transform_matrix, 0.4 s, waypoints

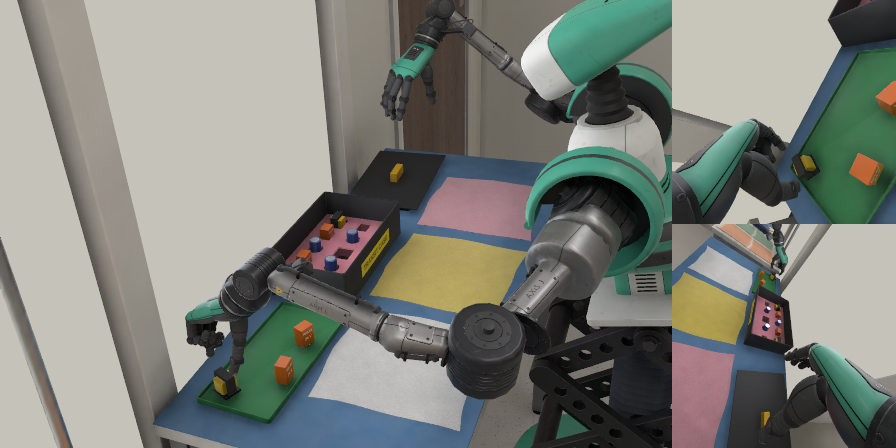R 517 -296 222, 0 0 -100, 41 91 0, 96, tips 15 -12 123, 21 106 124, 4 106 125, -13 107 122, -28 104 102. L 599 465 78, 9 19 -98, -92 40 0, 31, tips 15 -15 124, 15 -79 125, 6 -43 74, -10 -40 66, -22 -39 59. Base. Camera -8 1250 849, 38 -78 -49, -92 -39 -8
right matrix: -0.912 0.410 0.002 0.517 0.410 0.912 0.000 -0.296 -0.002 0.001 -1.000 0.222; gripper: 0.096; thumb: 0.015 -0.012 0.123; index: 0.021 0.106 0.124; middle: 0.004 0.106 0.125; ring: -0.013 0.107 0.122; little: -0.028 0.104 0.102
left matrix: -0.388 -0.918 0.087 0.599 -0.897 0.397 0.195 0.465 -0.213 -0.002 -0.977 0.078; gripper: 0.031; thumb: 0.015 -0.015 0.124; index: 0.015 -0.079 0.125; middle: 0.006 -0.043 0.074; ring: -0.010 -0.040 0.066; little: -0.022 -0.039 0.059
base: 0.000 0.000 0.000

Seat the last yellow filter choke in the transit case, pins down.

left matrix: -0.388 -0.918 0.083 0.598 -0.898 0.397 0.188 0.464 -0.206 -0.002 -0.979 0.046; little: -0.021 -0.039 0.059
